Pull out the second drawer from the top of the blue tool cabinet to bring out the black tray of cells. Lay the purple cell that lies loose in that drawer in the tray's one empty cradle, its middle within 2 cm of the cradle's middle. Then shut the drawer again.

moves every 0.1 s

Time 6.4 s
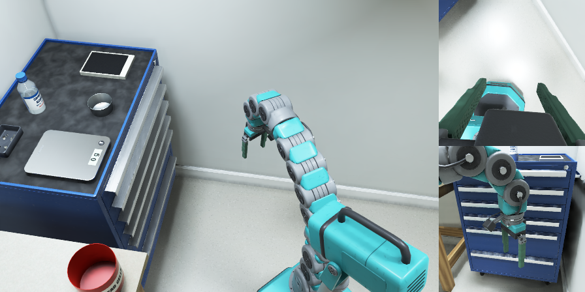C551 R534804493500600500581500558080e557726438

R501499500500500500470
R498498501499500502500
R493497502498501504500
R487495504497502508500
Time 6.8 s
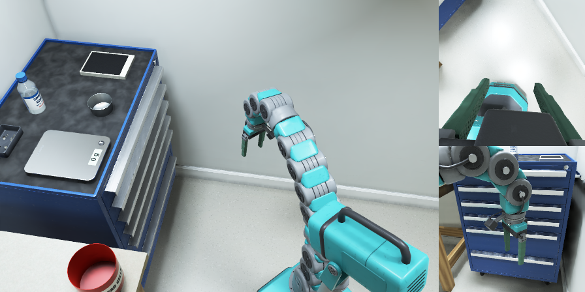C551 R532803494496600498582505557066e558726440

R481494506495502512500
R476493507493503514500
R473491508492503516500
R472489509492503517500
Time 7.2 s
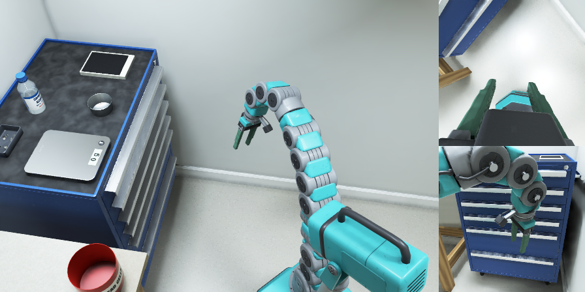C551 R522800497477597489581525553050e564728450

R473490510492504517500
R472489509493504517500
R472487509493503517500
R472488509492503517500
